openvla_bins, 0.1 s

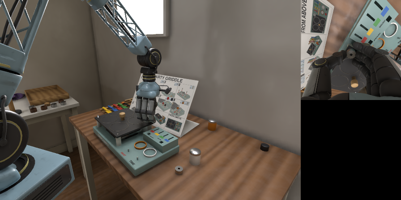R -6 82 839, 0 96 28, -40 25 -88, 23, tips 0 -24 175, 30 14 176, 0 23 178, -30 15 176. Base. Camera 484, -3 -94 -34

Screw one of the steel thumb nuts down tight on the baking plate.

128 128 128 129 152 136 14 128 128 128 128 128 128 128 128 128 128 128 128 128 128 128
